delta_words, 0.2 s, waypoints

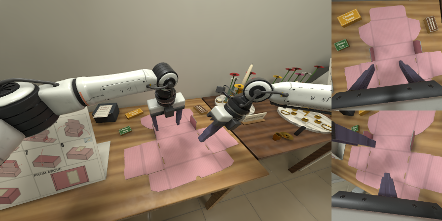R 155 384 296, -40 91 5, 87 36 34, 0. L 7 369 361, 4 97 23, 96 -10 27, 90. Camera 490, 0 62 79, 100 0 0

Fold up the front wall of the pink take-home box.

R left 6 down 4 near 54 tipnear 3 tipright 1 L right 31 down 12 near 7 tipnear 3 ccw 1 tipleft 5
